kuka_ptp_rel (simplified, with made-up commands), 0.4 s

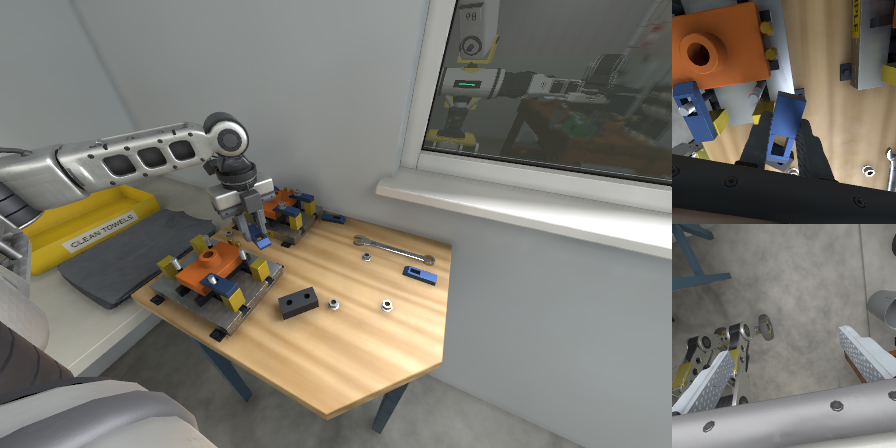R joints 117 101 -94 125 -81 111 -150, 269 -419 205, 0 0 -100, -7 -100 0, 110. L joints 86 77 -81 111 91 -95 102, 385 365 137, 0 0 -100, 93 -38 0, 26. Torso joints 430. Base. Camera 118 37 456, 71 34 -61, 43 -90 0

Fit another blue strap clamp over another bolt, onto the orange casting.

L: PTP_REL {A1 -0.82, A2 9.40, A3 2.50, A4 -8.10, A5 0.28, A6 -1.51, A7 -4.19}
L: GRIP(0.3)
